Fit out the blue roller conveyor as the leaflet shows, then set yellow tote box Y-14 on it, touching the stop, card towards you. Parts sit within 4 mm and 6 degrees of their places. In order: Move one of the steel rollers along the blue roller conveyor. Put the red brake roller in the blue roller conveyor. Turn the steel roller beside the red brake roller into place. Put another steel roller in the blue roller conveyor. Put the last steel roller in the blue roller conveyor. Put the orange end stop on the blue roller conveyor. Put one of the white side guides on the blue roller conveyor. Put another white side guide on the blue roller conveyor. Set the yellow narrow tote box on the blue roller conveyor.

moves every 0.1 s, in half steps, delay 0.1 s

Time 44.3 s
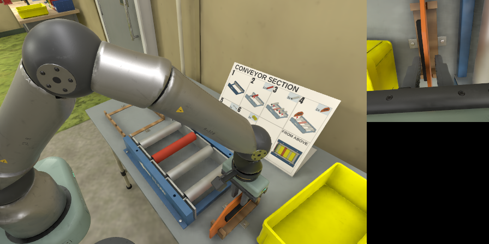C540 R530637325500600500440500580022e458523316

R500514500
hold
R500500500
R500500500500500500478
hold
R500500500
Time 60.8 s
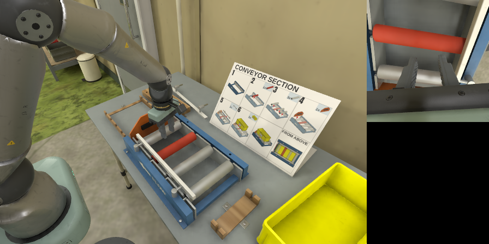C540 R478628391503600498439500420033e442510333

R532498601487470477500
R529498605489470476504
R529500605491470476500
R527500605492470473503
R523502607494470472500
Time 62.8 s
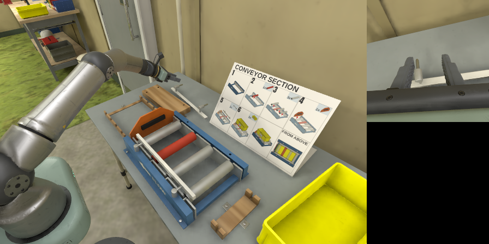C540 R485635509575554539546500411044e425567405

R500520513
hold
hold
hold
hold
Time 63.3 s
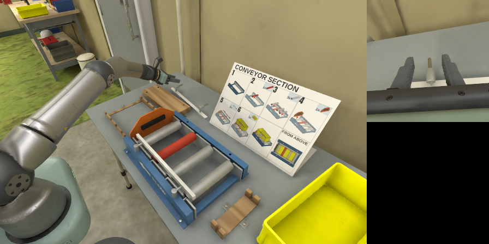C540 R484639514575550544550500414044e424573407

hold
hold
R502502499
hold
R502500499
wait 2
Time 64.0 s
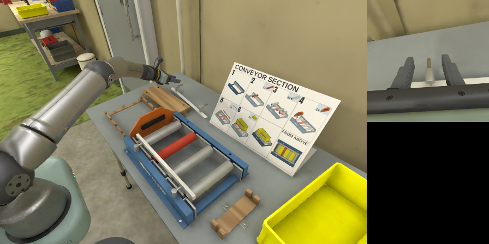C540 R484640513575550544550500414044e424573407

R499514498500500500497
R499530498
R497544499500500500495
R498548501500500500492
R498542501
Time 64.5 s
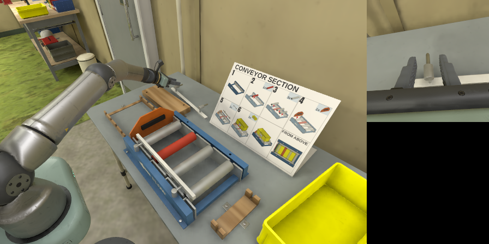C540 R484645513575550544550500414036e424576408

R498530501
R498514501
hold
hold
R499500498500500500474
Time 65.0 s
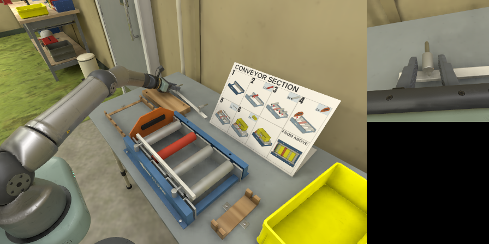C540 R484652513575550544550500414033e423582409

hold
hold
hold
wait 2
R500478500
R502452499
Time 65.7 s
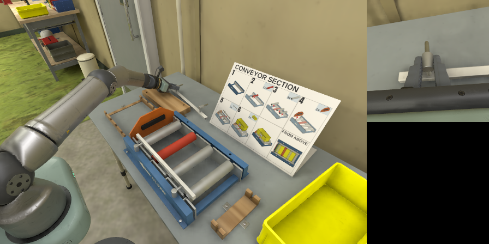C540 R484652513575550544550500414017e423582409

R503422490495500504500e518432480
R505414473492498512500
R512426440484498525500
R514450412475496537500
R516470396471496543500
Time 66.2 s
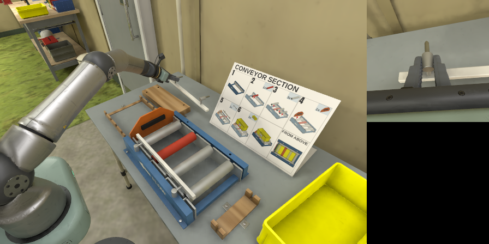C540 R485635506569560541551501414017e430561402

R514484390468496546500
R513494386467494549500
R514498384467494549500e580490423
R514498384467494549500
R512496384467494549500
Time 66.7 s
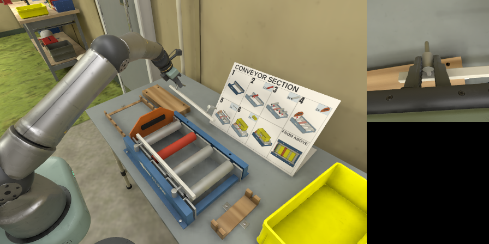C540 R489630477535591522554500416017e450547380

R511494382467496549500
R511494381465496549500
R513496380465494549500
R513496382465494549500
R513500386464496548500
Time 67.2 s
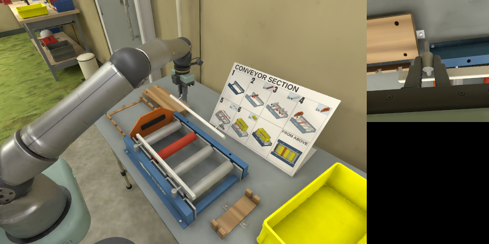C540 R492629448495600497557500418017e464552367

R513506397467496542500
R507518427476496528500
R503524458487498516500
R502518482492500507500
hold
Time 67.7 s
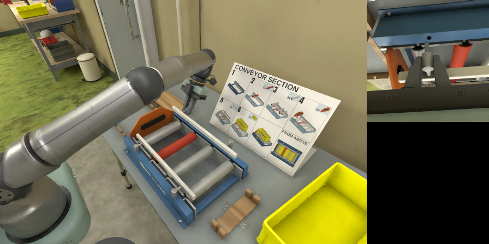C540 R495632423461588472560501420017e470563365

hold
hold
R497508497496500500500
R497514497495498498500
R497512499
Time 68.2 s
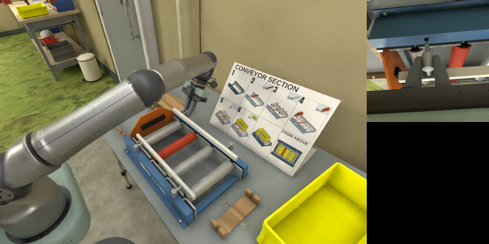C540 R495633422460587470560500420017e470564365

R499508498
R499506498497500499500
R500504500497498499500
R500500500497496499500
R502500499
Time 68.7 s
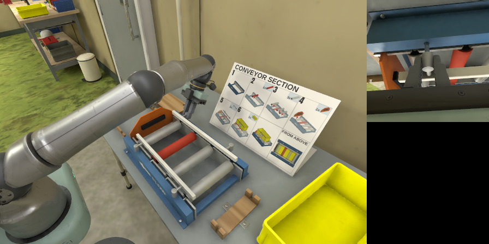C540 R494636422461587468561499421017e470565366

hold
R500502500500502500500
R500506500
R502508499
R500514500
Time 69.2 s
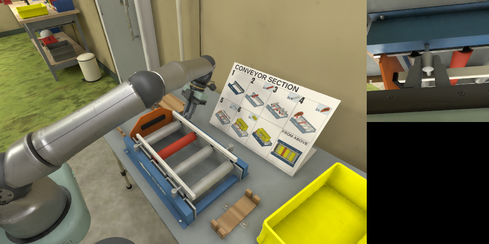C540 R494637422461587469561499421017e470565366

R500518500
R499518498
R500516500
R502510499
R500504500
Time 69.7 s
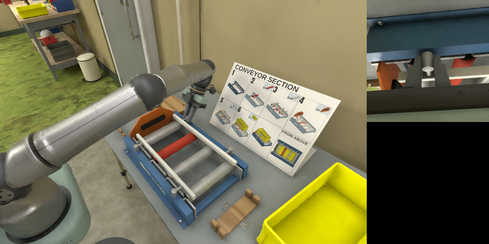C540 R494641422461587469561499421017e470568366

hold
R499500498498500501500
hold
hold
R500502500500500500519
hold
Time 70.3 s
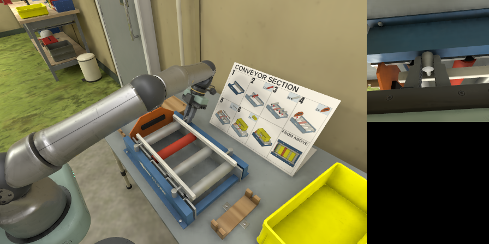C540 R494642422460586469561499421017e470568366

hold
hold
hold
hold
R500478500
R503454497500504500500e501480487
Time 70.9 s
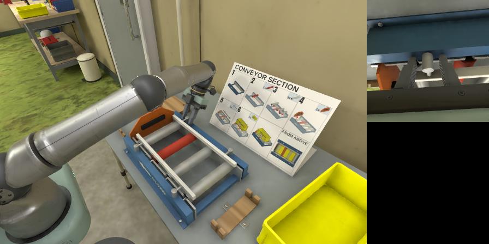C540 R494642422460586469561499421036e470568366

R514442482501518497500
R528444466503536497500
R540456453503552497500
R549474443502562495500
R556488438502566495500
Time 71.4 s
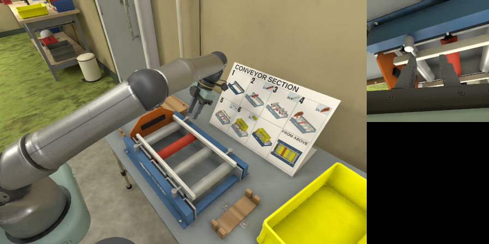C540 R500629415456588481539499408036e473559355

R556490438502566495500
R558492438500566494500
R558494438498566494500
R558494438498566494500
R560494437498566494500
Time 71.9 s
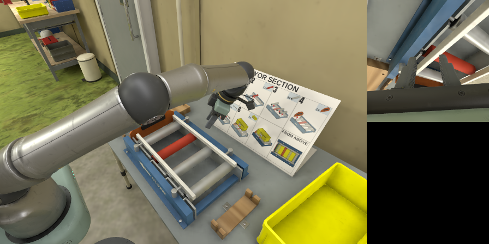C540 R517626396459591511471499404036e476550333

R560494437498566494500
R562496436497566493500
R561496434495566493500
R560494433494566496503
R562494432494566496500
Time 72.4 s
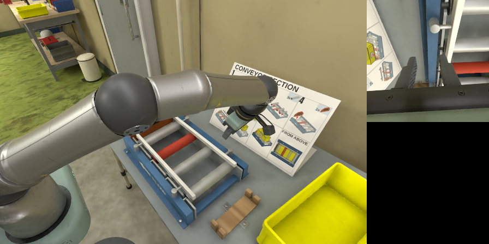C540 R534625379478593529420500440036e473543318

R562494432494566496500
R562494432495566498500e491490476
R561494430493566498500
R561496428494566500500
R559494431494566500500
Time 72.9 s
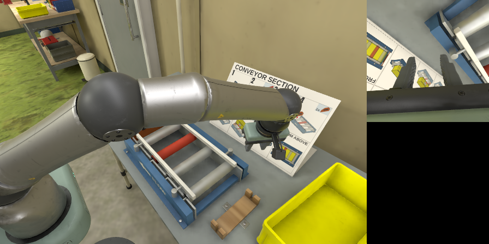C540 R551623359500595530400500500039e471539311

R561496428494566500500
R559494431494566500500
R559498429493566503500
R558500427493566505500
R555506430495564504500
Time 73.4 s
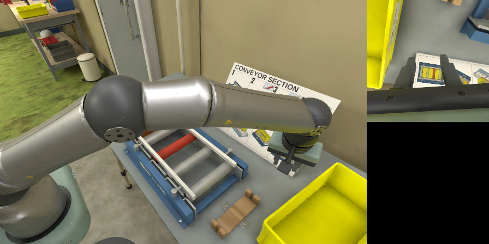C540 R565622342513597521416500554039e472541312

R549512437494558502500
R534522455496540501500
R521526475498522501500
R508518488498510501500
hold
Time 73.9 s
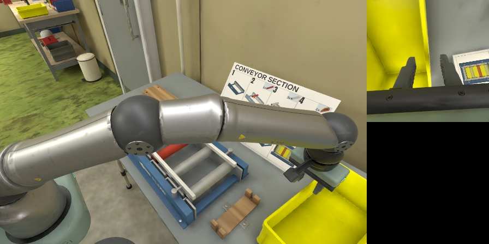C540 R577627327518598511448500586039e477551314

R500500500
hold
R500502500500500500496
R500514500
R500528500500500500492
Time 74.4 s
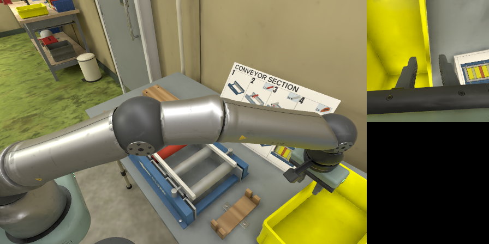C540 R577627327518598510449500586035e478552315

R500542500
R499548498500500500496
R499542498
R500530500
R500514500
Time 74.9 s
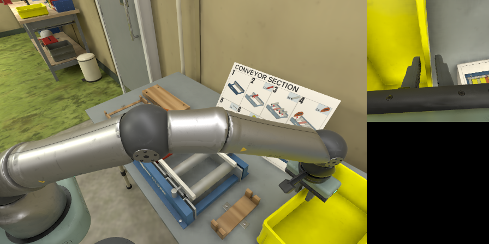C540 R577638327517598510449500586023e479556314

R500504500
hold
R500500500500500500477
hold
hold
hold
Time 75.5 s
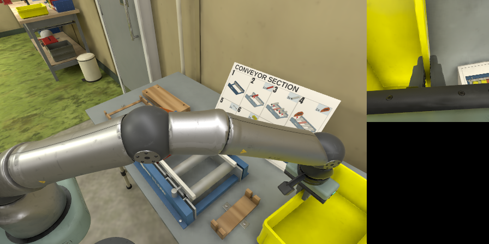C540 R577639327518598510449500586007e480557314

hold
hold
R500478500
R498454501
R491426504499496498500
R476414511499488498500
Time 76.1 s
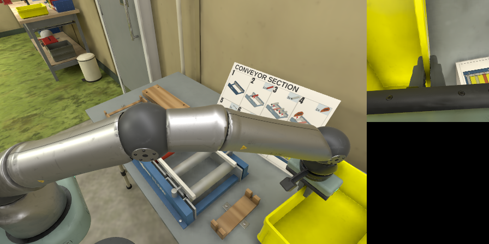C540 R576633327517598511448499586007e479555314

R451420523499476498500
R427440532497468499500
R412456538497462499500
R407468542497460499500
R404478540498458501500e445432484
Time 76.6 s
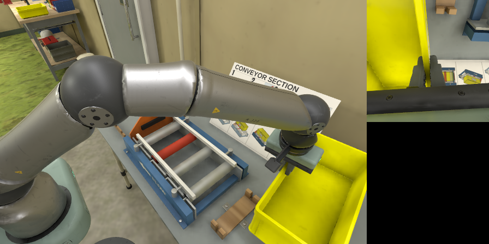C540 R559617335514598516426500568007e467533312

R405484542498458501500
R404488540499458498500
R403488543499458498500
R404486540498458501500
R404486540498458501500
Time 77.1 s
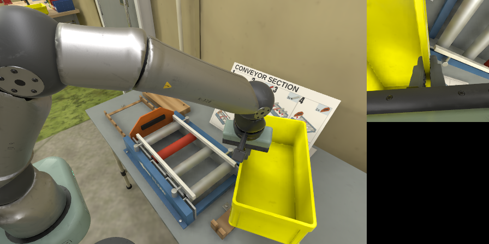C540 R535613345508598520407500537007e452517309

R404486540499460498500
R404486540499460498500
R404488540497458499500
R405488542499458498500
R405486542500458500500
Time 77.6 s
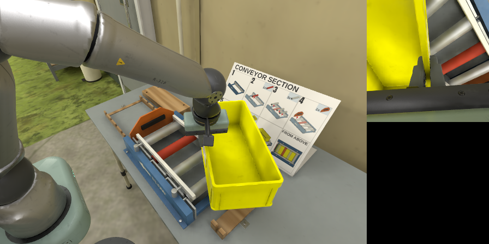C540 R505610358498598520400500492007e438507310

R404488540500458500500
R404490540499458498500
R406492540501458497500
R410498538502460499500
R419504535500464500500
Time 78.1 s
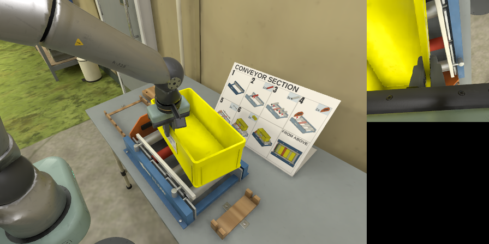C540 R481608368491598518410500457007e425500314

R445514525499476498500
R471522513501488497500
R491514504
R498502501
hold
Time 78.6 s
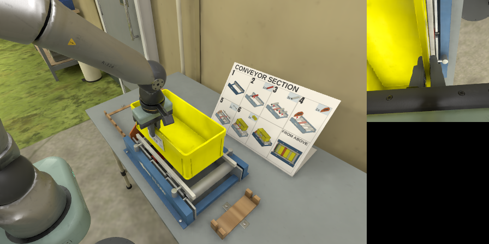C540 R468612373487598516420499440007e422499316

hold
R504508500503500497500
R506518500
R506524498503500497500
R502526499
R502526499
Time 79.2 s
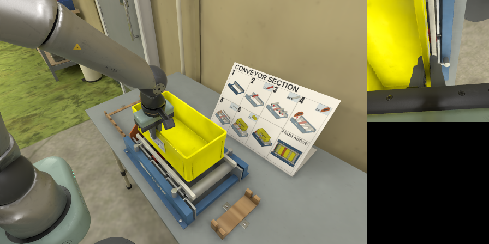C540 R469615373488598517420500440007e425500316

R500522500
R500510500
hold
hold
R499498503
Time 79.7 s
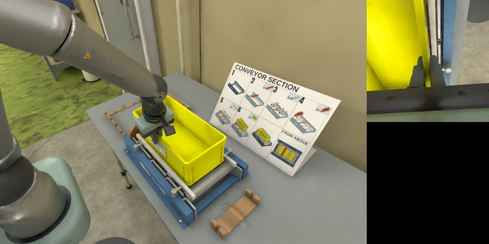C540 R469621373488598517420501440007e429502316

R498498505
hold
R499498503
hold
hold
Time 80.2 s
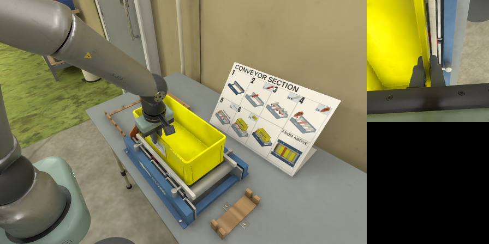C540 R468621374488598517420501440007e429502316

hold
hold
hold
R500502500500500500526
hold
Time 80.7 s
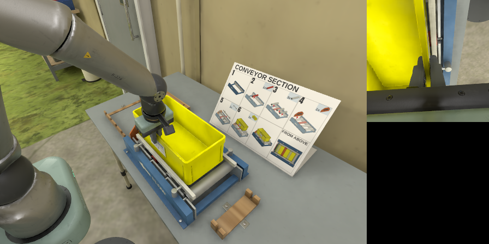C540 R468621374488598517420501440007e429502316

hold
R500500500
hold
hold
R500476500
R500450500500500500519
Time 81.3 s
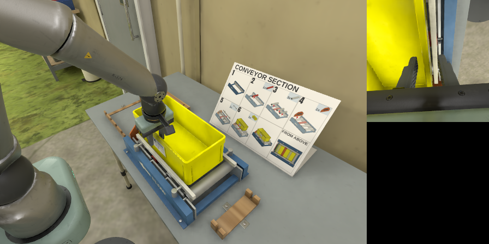C540 R468621374488598517420501440033e429502316

R495424498
R491408493500500500540
R486402490500500500540
R483406489500500500528
R486428490
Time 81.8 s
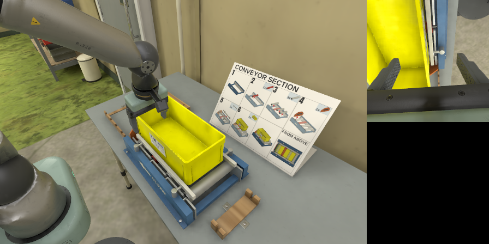C540 R466600372489598517420502440092e409495319

R489452493
R496476495
R499492498
hold
hold
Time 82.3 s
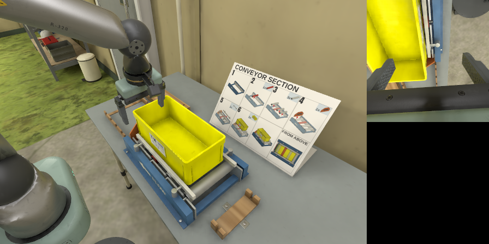C540 R464588371489598517420502440110e397494324

hold
hold
hold
hold
hold
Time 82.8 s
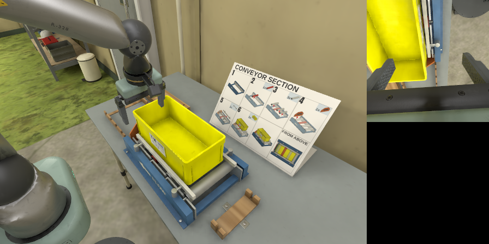C540 R464589371489598517420501440110e397494324

hold
hold
hold
hold
hold
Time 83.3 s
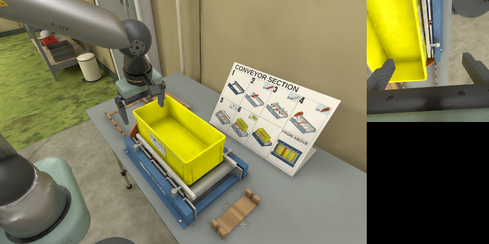C540 R464589371489598517420501440110e397494324

done
